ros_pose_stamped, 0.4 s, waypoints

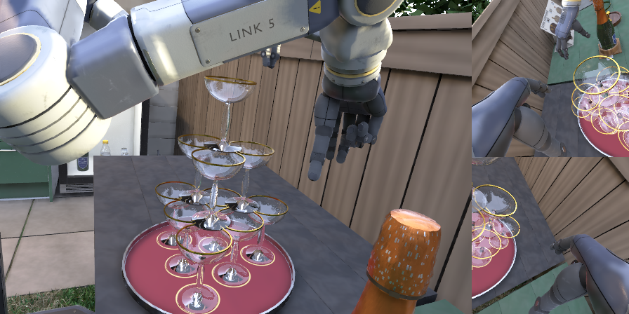R 441 -449 1016, 0 0 -100, 80 61 0, 96, tips 15 -12 123, 24 106 124, 6 106 125, -10 40 66, -22 39 59. L 430 -155 1139, 0 -1 -100, -50 87 -1, 96, tips 15 13 123, 24 -106 124, 6 -106 125, -10 -40 65, -22 -40 58. Base. Camera 137 -791 1141, 41 86 -30, 91 -39 13
right_pose: {position: {x: 0.4408, y: -0.4489, z: 1.0156}, orientation: {x: -0.444, y: -0.896, z: -0.001, w: 0.000}}
right_gripper: {position: 0.0960}
right_thumb: {thumb_x: 0.0153, thumb_y: -0.0120, thumb_z: 0.1228}
right_index: {index_x: 0.0239, index_y: 0.1058, index_z: 0.1243}
right_middle: {middle_x: 0.0065, middle_y: 0.1058, middle_z: 0.1254}
right_ring: {ring_x: -0.0095, ring_y: 0.0399, ring_z: 0.0662}
right_little: {little_x: -0.0217, little_y: 0.0394, little_z: 0.0591}
left_pose: {position: {x: 0.4304, y: -0.1549, z: 1.1389}, orientation: {x: 0.260, y: -0.966, z: 0.003, w: 0.002}}
left_gripper: {position: 0.0960}
left_thumb: {thumb_x: 0.0152, thumb_y: 0.0128, thumb_z: 0.1228}
left_index: {index_x: 0.0242, index_y: -0.1057, index_z: 0.1241}
left_middle: {middle_x: 0.0063, middle_y: -0.1059, middle_z: 0.1255}
left_ring: {ring_x: -0.0101, ring_y: -0.0399, ring_z: 0.0649}
left_little: {little_x: -0.0217, little_y: -0.0399, little_z: 0.0578}
base: {forward: 0.0000, left: 0.0000, turn_left: 0.000}

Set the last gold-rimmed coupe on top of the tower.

right_pose: {position: {x: 0.4406, y: -0.4493, z: 1.0155}, orientation: {x: -0.444, y: -0.896, z: -0.001, w: 0.000}}
right_thumb: {thumb_x: 0.0154, thumb_y: -0.0118, thumb_z: 0.1228}
right_index: {index_x: 0.0238, index_y: 0.1060, index_z: 0.1242}
right_middle: {middle_x: 0.0064, middle_y: 0.1058, middle_z: 0.1254}
right_little: {little_x: -0.0213, little_y: 0.0395, little_z: 0.0584}
left_pose: {position: {x: 0.4662, y: -0.1003, z: 1.1404}, orientation: {x: 0.305, y: -0.952, z: 0.001, w: 0.000}}
left_thumb: {thumb_x: 0.0148, thumb_y: 0.0124, thumb_z: 0.1230}
left_index: {index_x: 0.0242, index_y: -0.1059, index_z: 0.1240}
left_middle: {middle_x: 0.0062, middle_y: -0.1060, middle_z: 0.1254}
left_ring: {ring_x: -0.0101, ring_y: -0.0400, ring_z: 0.0650}
left_little: {little_x: -0.0217, little_y: -0.0392, little_z: 0.0593}
base: {forward: -0.0002, left: 0.0000, turn_left: 0.000}
